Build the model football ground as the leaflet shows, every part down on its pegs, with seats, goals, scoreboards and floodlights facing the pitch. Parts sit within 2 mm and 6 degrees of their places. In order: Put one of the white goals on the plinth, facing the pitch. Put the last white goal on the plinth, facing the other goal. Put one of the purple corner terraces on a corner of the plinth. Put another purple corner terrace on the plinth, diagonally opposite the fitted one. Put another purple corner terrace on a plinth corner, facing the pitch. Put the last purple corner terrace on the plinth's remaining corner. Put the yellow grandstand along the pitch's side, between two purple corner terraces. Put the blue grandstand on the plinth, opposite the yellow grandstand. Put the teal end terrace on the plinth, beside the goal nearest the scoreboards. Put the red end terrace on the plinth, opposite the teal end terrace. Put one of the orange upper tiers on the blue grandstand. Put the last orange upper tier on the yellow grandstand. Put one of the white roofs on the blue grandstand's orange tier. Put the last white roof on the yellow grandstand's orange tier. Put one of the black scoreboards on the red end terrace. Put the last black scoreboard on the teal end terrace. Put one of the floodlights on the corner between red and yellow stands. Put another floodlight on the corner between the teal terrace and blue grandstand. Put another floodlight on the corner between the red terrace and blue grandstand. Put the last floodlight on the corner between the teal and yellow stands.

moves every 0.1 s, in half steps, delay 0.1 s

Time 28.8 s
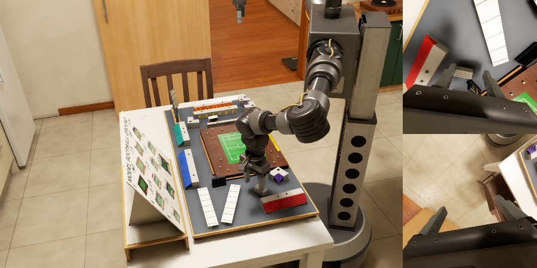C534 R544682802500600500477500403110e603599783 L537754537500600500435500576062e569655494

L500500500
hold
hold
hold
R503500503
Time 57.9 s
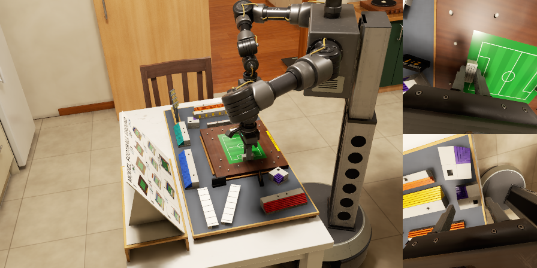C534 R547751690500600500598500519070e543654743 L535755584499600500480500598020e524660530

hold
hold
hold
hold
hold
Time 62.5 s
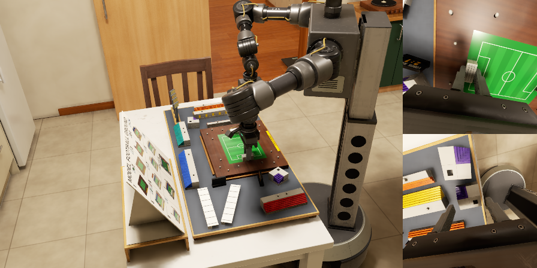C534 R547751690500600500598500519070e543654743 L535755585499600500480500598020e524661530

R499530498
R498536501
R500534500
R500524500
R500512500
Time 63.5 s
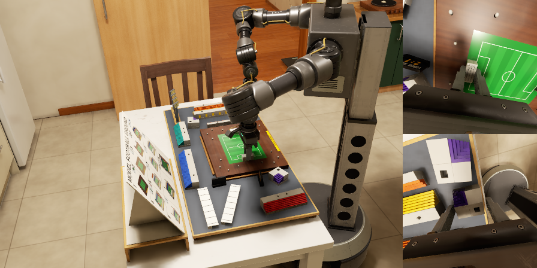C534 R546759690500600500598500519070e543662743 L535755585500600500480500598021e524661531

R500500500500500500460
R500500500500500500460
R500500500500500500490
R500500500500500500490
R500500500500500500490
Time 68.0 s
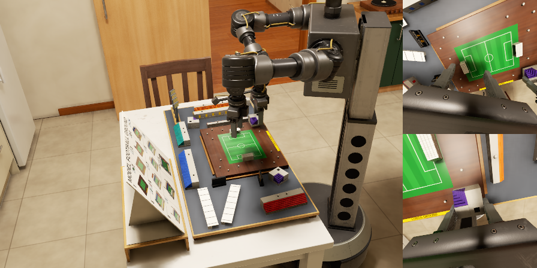C534 R552752650500600500480500598054e537653701 L525727591500600500537500593064e523634536

R500510500
R500510500
R500510500
R500506500
hold
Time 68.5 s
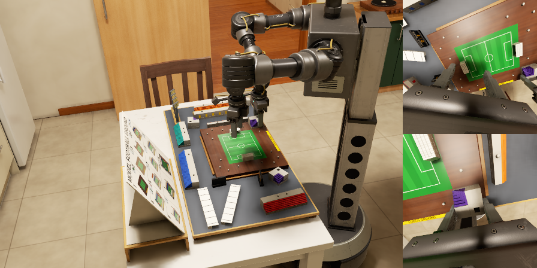C534 R552754649500600500480500598054e537655700 L525727591500600500537500593064e523634536

hold
hold
hold
hold
hold
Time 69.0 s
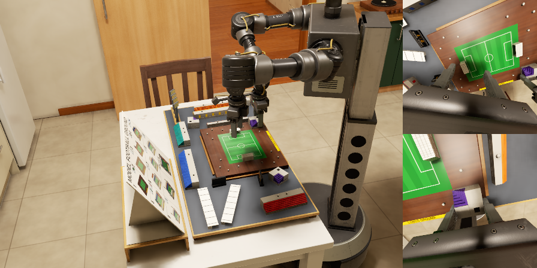C534 R552755649500600500480500598054e537655700 L525727591500600500537500593064e523634536

hold
hold
hold
hold
hold
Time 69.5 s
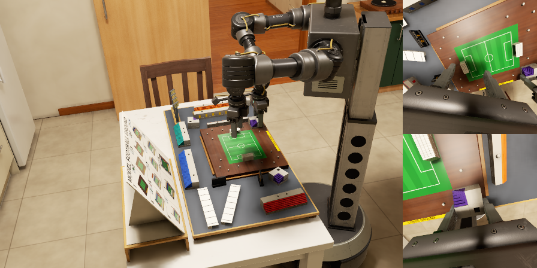C534 R552755649500600500480500598054e537655700 L525727591500600500537500593064e523634536

hold
hold
hold
R501502502498500501510
hold
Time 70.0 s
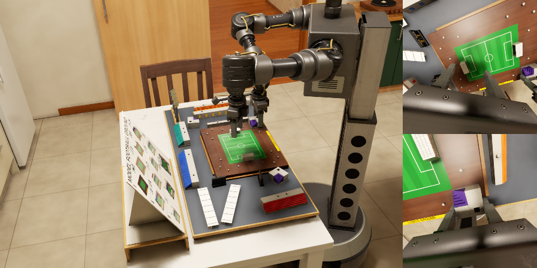C534 R552755649500600500480500598054e537655700 L525727591500600500537500593064e523634536

R500502500500500500500
R500502500
hold
R500494500 L495502508
R500486500 L485506523500496500500
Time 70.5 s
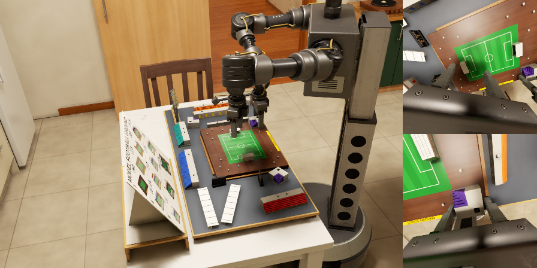C534 R552755650500600500480500598064e537656700 L525727591500600500537500593064e523634536

R501472502e500470500 L468514546500492500500
R501456502500500500507 L452520570500488500500
R499448509 L439526587500486500500
R494454519 L434528596500484500500
R490472547500504500500 L430530602500482500500
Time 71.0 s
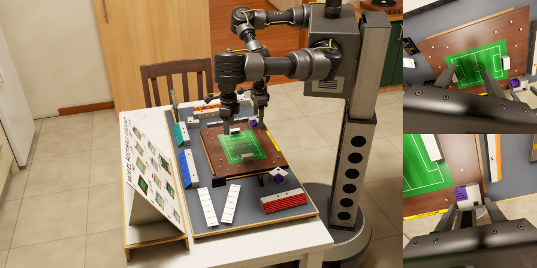C534 R552747650499600500480500598068e537648701 L515731604501600500530500595064e515636549

R482492577500506500500 L428530602501482502500
R476506605500508500500 L428530602501482502500e479520607
R472512618499510498500 L428530602501482502500
R474514621499510498500 L430530602500482500500
R474514623502510499500 L430532602500482500500
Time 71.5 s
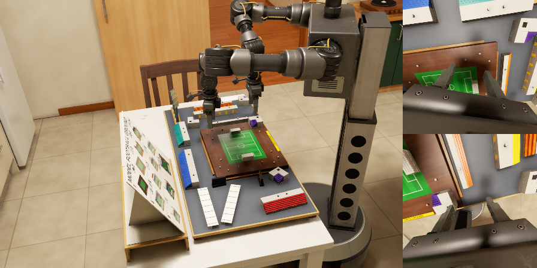C534 R547744670499600499485501599071e538646722 L497739629501600500514500599064e508642576

R474514621502510499500e534498611 L428530602501484502500
R474514621500510500500 L429530600501484502500
R476514612500508500500 L436528591501484502500
R480514593500506500500 L447526574499486503500
R485514568502506499500 L459522554501490502500
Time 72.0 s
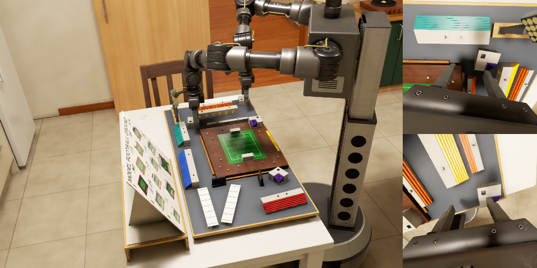C534 R540748700500600499494501600071e547646752 L479747654502600500500500600064e511652607

R492514540 L474520532501494502500
R496510519 L486512514
hold
L498500501
hold
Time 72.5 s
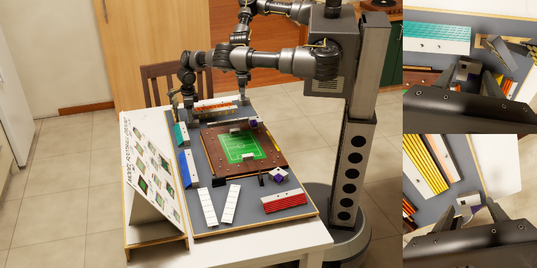C534 R538751710500600500496500600071e551648760 L473751662501600500495500600064e517659623

hold
hold
hold
hold
R500500500
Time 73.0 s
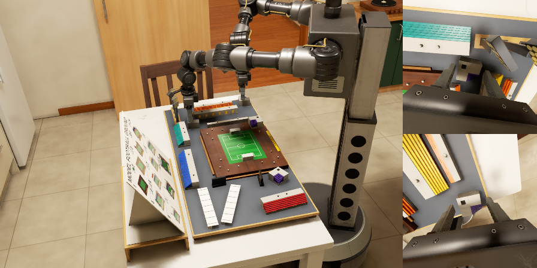C534 R538751710500600500496500600071e551648759 L473751662501600500495500600064e517659623

hold
hold
L502510499501500502500
L502518499
L501530497
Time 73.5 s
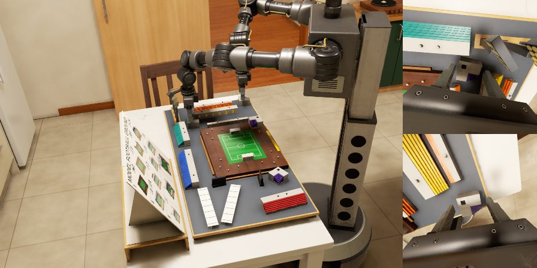C534 R538751710500600500496500600071e551648759 L473752662500600500495500600064e516660623

L500534500
L502532499
L502526499
L500514500
hold
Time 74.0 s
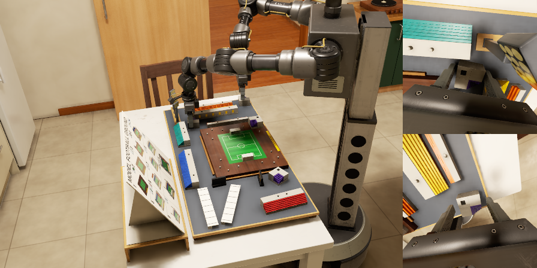C534 R538751710500600500496500600071e551648759 L473759662500600500495500600064e518665624

hold
L500498500500500500460
L500498500500500500460
L500500500500500500460
L500500500500500500490
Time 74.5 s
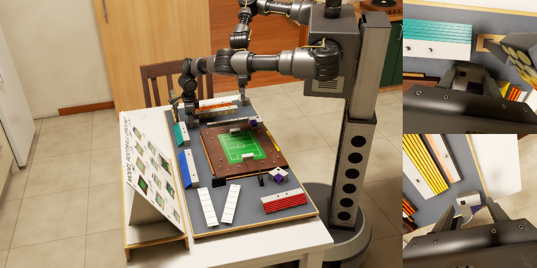C534 R538751710500600500496500600071e551648759 L473760662500600500495500600055e518666624

L500500500500500500490
L500500500500500500490
hold
hold
hold
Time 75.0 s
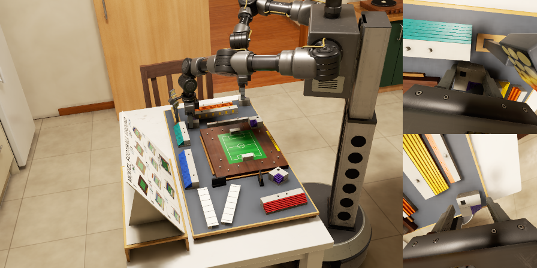C534 R538751710500600500496500600071e551648759 L473760662500600500495500600054e518666625

hold
L500490500
L500480500
L500460500
L501444497
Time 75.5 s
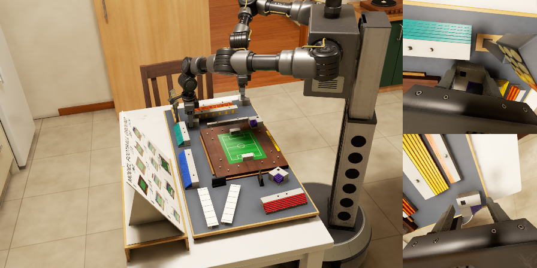C534 R538751710500600500496500600071e551648759 L473758662500600500495500600054e517664624

L503436492
L507442480
L517462451500498500500
L526484424500496500500
L534496397499494498500e466476372
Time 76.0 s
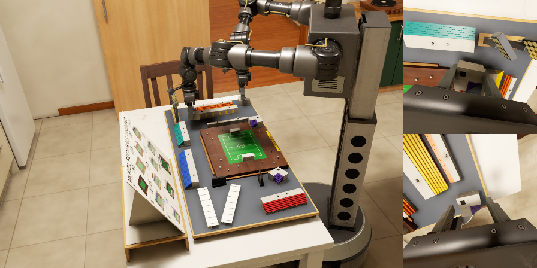C534 R538751711500600500496500600071e551648759 L475745657499600500495500600054e512653613

L539502384499494498500e476484366
L543502377499494498500e485484360
L545504376499494498500
L544502374499494498500
L543504377499494498500
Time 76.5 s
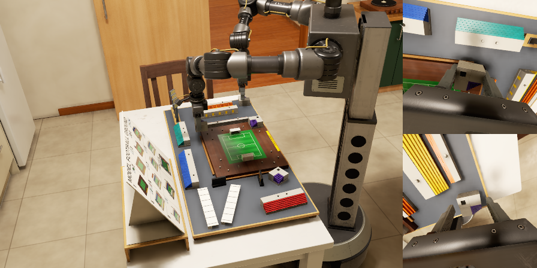C534 R538751710500600500496500600071e551648760 L485745629499600500489500599054e508649579

L543504377500494500500
L542504379500494500500
L543504377
L541502377499496498500e548494383
L543502377499494498500e555492387
